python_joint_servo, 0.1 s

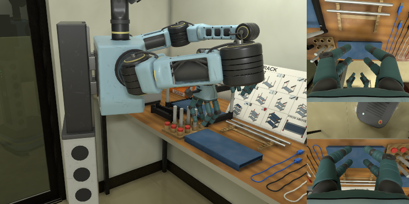R joints 107 47 -102 134 99 -82 -27, 327 -125 928, 0 1 -100, -37 93 1, 26, tips 19 -21 131, 19 21 131, -19 21 131, -19 -21 131. L joints 105 -1 -94 60 -75 94 -8, 512 -51 1006, 0 0 -100, 37 -93 0, 30, tips 19 23 131, 19 -23 131, -19 -23 131, -19 23 131. Torso joints 642. Base. Camera -75 -985 1297, 23 92 -31, 97 -24 1
right.servo_j([1.874, 0.818, -1.789, 2.335, 1.721, -1.434, -0.463])
right.gripper.move(0.026)
right.move_thumb(0.019, -0.021, 0.131)
right.move_index(0.019, 0.021, 0.131)
right.move_middle(-0.019, 0.021, 0.131)
right.move_ring(-0.019, -0.021, 0.131)
left.servo_j([1.830, -0.010, -1.639, 1.040, -1.314, 1.636, -0.145])
left.gripper.move(0.030)
left.move_thumb(0.019, 0.023, 0.131)
left.move_index(0.019, -0.023, 0.131)
left.move_middle(-0.019, -0.023, 0.131)
left.move_ring(-0.019, 0.023, 0.131)
torso.move(0.642)
base.move(0.000, 0.000, 0.000)

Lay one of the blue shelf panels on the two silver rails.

right.servo_j([1.874, 0.797, -1.787, 2.323, 1.725, -1.436, -0.455])
right.move_middle(-0.019, 0.021, 0.130)
right.move_ring(-0.019, -0.022, 0.131)
left.servo_j([1.829, 0.009, -1.638, 1.056, -1.314, 1.632, -0.147])
base.move(-0.001, -0.012, -0.024)
